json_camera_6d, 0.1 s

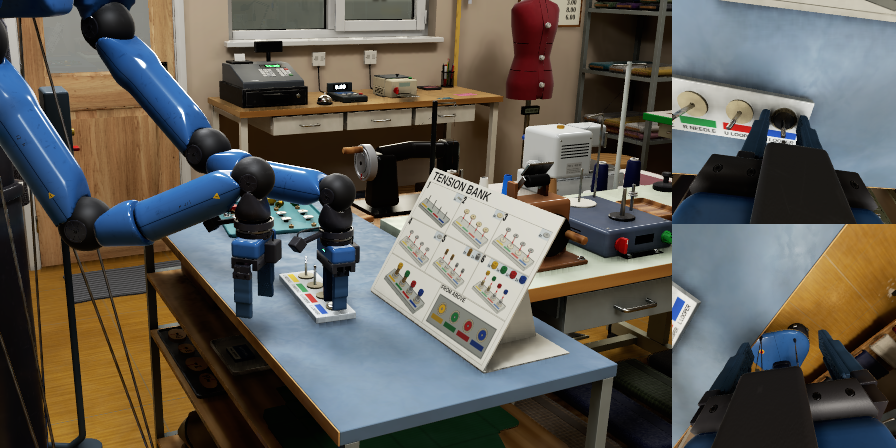R -145 136 1443, -1 96 29, -27 28 -92, 94. L -2 153 1631, -1 96 29, 35 28 -89, 40. Base. Camera 652, 1 -96 -29
{"right": {"position": [-0.145, 0.136, 1.443], "rotation": [0.961, 0.090, -0.260, -0.275, 0.276, -0.921], "gripper": 0.094}, "left": {"position": [-0.002, 0.153, 1.631], "rotation": [0.937, -0.090, 0.337, 0.349, 0.279, -0.895], "gripper": 0.040}, "base": [0.000, 0.000, 0.000]}

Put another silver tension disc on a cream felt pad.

{"right": {"position": [-0.145, 0.136, 1.443], "rotation": [0.961, 0.090, -0.260, -0.275, 0.275, -0.921], "gripper": 0.094}, "left": {"position": [-0.001, 0.140, 1.627], "rotation": [0.937, -0.090, 0.337, 0.349, 0.279, -0.895], "gripper": 0.040}, "base": [0.000, 0.000, 0.000]}
